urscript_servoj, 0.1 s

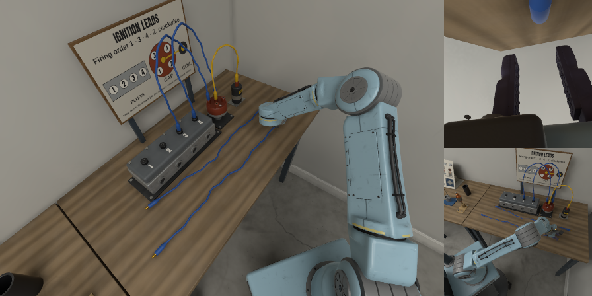R joints 27 56 35 95 -120 68 -72, 684 -162 54, 38 -61 -70, 85 53 0, 32. Torso joints 494. Base. Camera 123 258 711, 60 -13 -79, -29 -95 -6
servoj([0.4669, 0.9805, 0.6052, 1.6604, -2.1010, 1.1816, -1.2596])
rq_move(142)
set_torso([0.494])
set_base([0.000, 0.000, 0.0000])

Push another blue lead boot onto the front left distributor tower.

servoj([0.4410, 1.0174, 0.5913, 1.6231, -2.1077, 1.1828, -1.2542])
rq_move(172)
